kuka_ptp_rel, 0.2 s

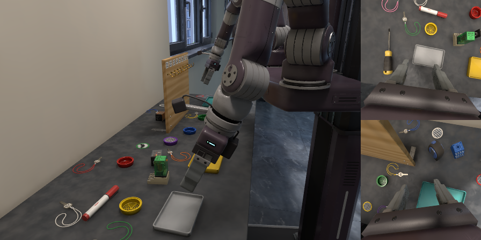R joints 58 21 44 82 -135 -34 -110, 355 -500 156, 40 10 -91, 23 -97 -1, 66. L joints 56 28 27 103 68 25 51, 356 468 142, 43 -7 -90, -18 -98 -1, 62. Torso joints 759. Base. Camera 319 934 429, 12 -94 -33, -99 -11 -4

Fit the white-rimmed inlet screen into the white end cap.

SET_base({forward -4.7, left -62.3, turn_left 3.24})
